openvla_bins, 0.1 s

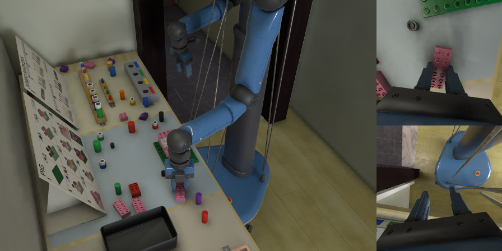R -16 -248 1733, 14 65 75, 68 49 -55, 46. L -29 213 1315, 0 75 67, 100 -3 3, 30. Base. Camera 1056, 0 -75 -67

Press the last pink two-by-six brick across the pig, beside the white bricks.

128 128 128 128 128 128 125 128 120 126 128 133 133 0 128 128 128
